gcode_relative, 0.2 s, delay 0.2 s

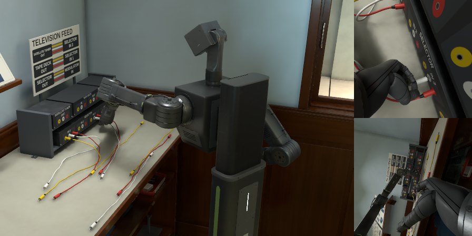R 244 -116 63, 2 86 50, 98 8 -18, 81, tips 13 -11 103, 18 89 104, 4 90 105, -10 90 102, -23 87 86. L 695 101 45, 77 -25 -59, 35 -60 72, 0, tips 15 -30 91, 16 -45 92, 6 -37 60, -8 -34 54, -18 -33 49. Base. Camera -1148 1276 892, 69 -63 -36, -66 -75 3

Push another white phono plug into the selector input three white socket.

T1 G91 G1 X-0.4 Y-0.3 Z0.1
T2 G91 G1 X3.2 Y2.8 Z0.5 A0.0 B0.0 C0.0 S0.6
T2 M100 (thumb) 0.7 -1.1 -1.0
T2 M100 (index) 0.7 1.2 -0.8
T2 M100 (middle) 0.0 -0.3 -1.0
T2 M100 (ring) 0.1 0.1 -1.4
T2 M100 (little) 0.0 0.0 -1.5
